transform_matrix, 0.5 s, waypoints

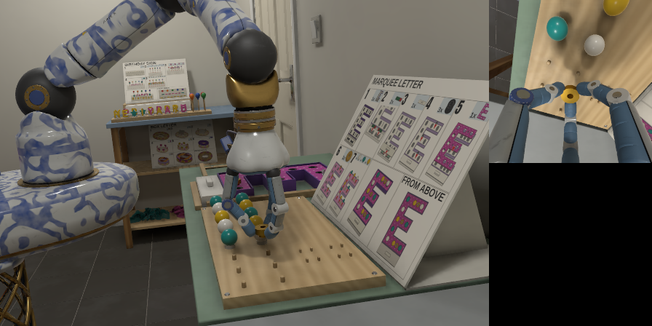R 253 -459 54, 0 0 -100, 85 -53 1, 20, tips 0 -18 146, 15 9 145, -16 9 146. Base. Camera -128 -1035 304, 51 83 -21, 84 -54 -7
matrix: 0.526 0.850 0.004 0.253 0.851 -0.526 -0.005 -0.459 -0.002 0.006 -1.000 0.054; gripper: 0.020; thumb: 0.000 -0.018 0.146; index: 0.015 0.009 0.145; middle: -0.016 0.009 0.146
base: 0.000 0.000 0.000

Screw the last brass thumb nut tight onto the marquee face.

matrix: -0.202 0.979 0.000 0.344 0.979 0.202 0.002 -0.350 0.002 0.000 -1.000 0.067; gripper: 0.005; thumb: 0.000 -0.010 0.143; index: 0.006 0.002 0.140; middle: -0.006 0.003 0.141
